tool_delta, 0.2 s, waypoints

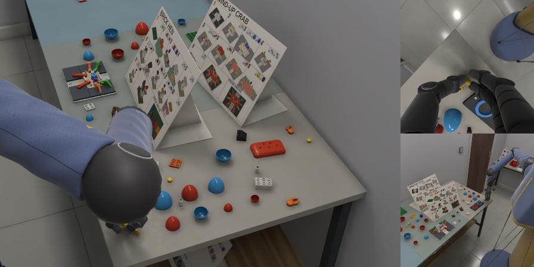R -189 1158 955, -1 100 1, -90 -1 43, 3, tips 0 -14 176, 15 11 177, -15 13 178. Base. Camera 1999, 1 66 75, 100 -1 0

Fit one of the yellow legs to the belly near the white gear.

R467532452500500500497t500503499i500500500m500495498 B500500500
